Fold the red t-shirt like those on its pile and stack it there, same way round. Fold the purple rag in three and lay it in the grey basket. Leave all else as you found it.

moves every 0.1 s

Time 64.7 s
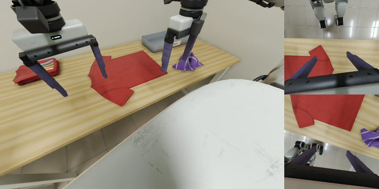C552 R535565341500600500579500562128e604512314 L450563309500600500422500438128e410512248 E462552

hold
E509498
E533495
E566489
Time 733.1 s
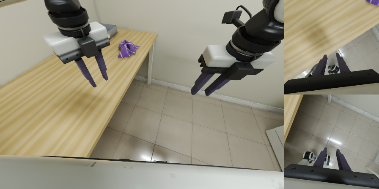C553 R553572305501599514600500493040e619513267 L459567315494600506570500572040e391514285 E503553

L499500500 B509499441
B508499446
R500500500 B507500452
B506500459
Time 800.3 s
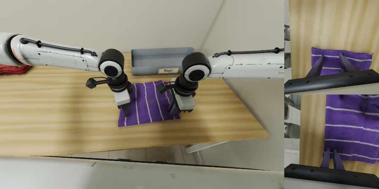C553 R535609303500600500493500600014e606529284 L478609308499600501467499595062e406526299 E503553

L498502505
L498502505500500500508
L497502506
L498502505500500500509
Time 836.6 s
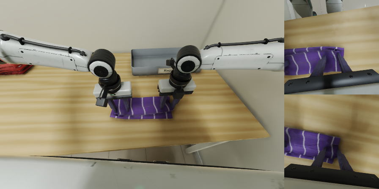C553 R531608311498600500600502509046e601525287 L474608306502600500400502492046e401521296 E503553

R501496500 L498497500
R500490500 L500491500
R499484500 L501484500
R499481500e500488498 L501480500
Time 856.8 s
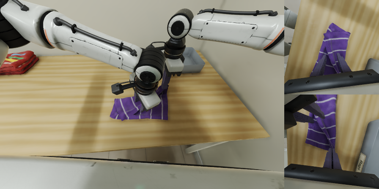C553 R527593331500600500493500600002e591523292 L496601308488597519452477585044e432514303 E503553

L501514501502495500486
L500510501
L500505500501499500471
L500503500
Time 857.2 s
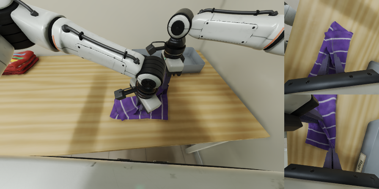C553 R527592331500600500493500600002e591523292 L496605309487597521448476582019e434515304 E503553

L500502500
L500501500
L500501500500500500492
L500501500500500500492
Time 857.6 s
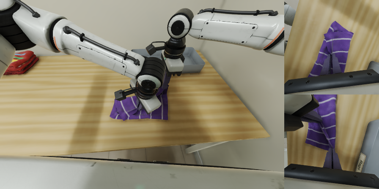C553 R527592331500600500493500600002e591523292 L496606309487597521448476582008e435515304 E503553

hold
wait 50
L499498503498502500500
L499494506497504499500
L498492508496505498500
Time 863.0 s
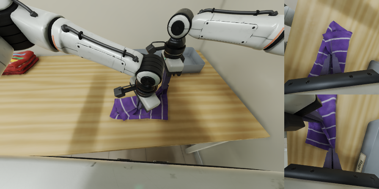C553 R527592331500600500493500600002e591523292 L496604310488598519451478584008e433515304 E503553

L498491508496506498500
L498491508495506498500
L498491508495506498500
L498492509496505499500
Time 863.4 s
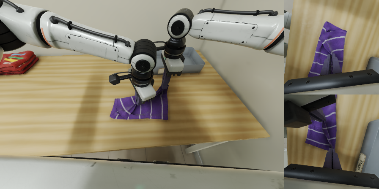C553 R527592331500600500493500600002e591523292 L495601314493599512458486590008e427515303 E503553

L498492509496505499500
L498494506497504499500
hold
hold
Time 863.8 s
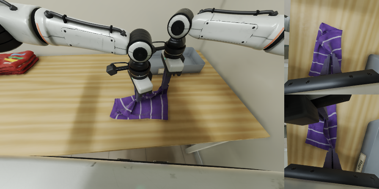C553 R527592331500600500493500600002e591523292 L494598316495599509463490592008e425516303 E503553

L498493503499503500500
R500499501 L495486506498506499500
L494485508498506499500
R499499502 L494487508498507499500
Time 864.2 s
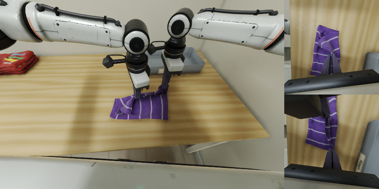C553 R527592331500600500493500600002e591523292 L493594318496600507469492595008e422515302 E503553

R500499503 L495489509498507499500
R500499503 L495491511498507500500
R500500503e498497500 L495494511498507500500e497498499
R500501504 L495497512498506499500e497499499
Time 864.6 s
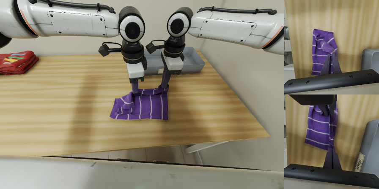C553 R527592332500600500493500600002e590522292 L490590323497600504480496598008e420515302 E503553

R500501505 L496499514499505499500
R500502507 L496501516499504500500
R500503510 L496502518499503500500
R499504512 L496503519499503499500
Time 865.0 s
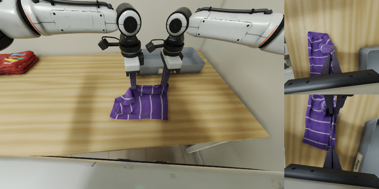C553 R527593336500600500493500600002e589523293 L489590330498600502486498599008e420516302 E503553

R499505514 L496504520500503499500
R499506515 L497504520500503500500
R499506513 L498504518499504500500
R500506512 L498505517499504499500
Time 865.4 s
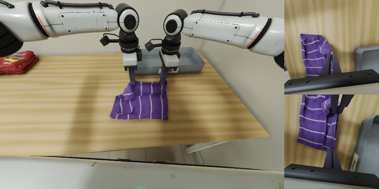C553 R526595341500600500493500600002e585525295 L487591338499600500491500600008e421519303 E503553

R500506511 L498506515
R499507511 L498507515
R500508510 L498508514
R500508509 L499510513
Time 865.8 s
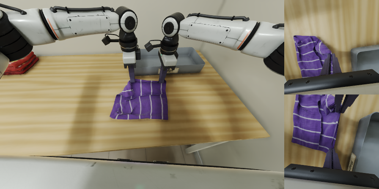C553 R526598346500600500493500600002e582527296 L486595345500600500493501600008e423522304 E503553

R499508509 L499511512
R500509509 L499512511e507503502
R500510509 L499514511
R500511508 L499514511
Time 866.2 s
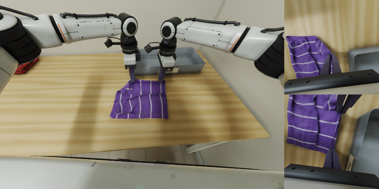C553 R526602350500600500493500600002e579529297 L486600350500600500493500600008e426525305 E503553

R499511508 L498516509
R499510507 L499515508
R500506504e495500502 L500509505
hold
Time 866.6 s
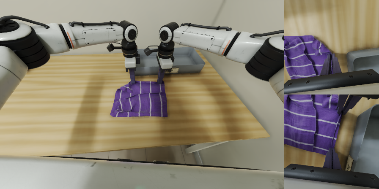C553 R526606353500600500493500600002e576531298 L486606353500600500493500600008e428528306 E503553

hold
hold
R500501500500500500516 L499501500500500500510
hold
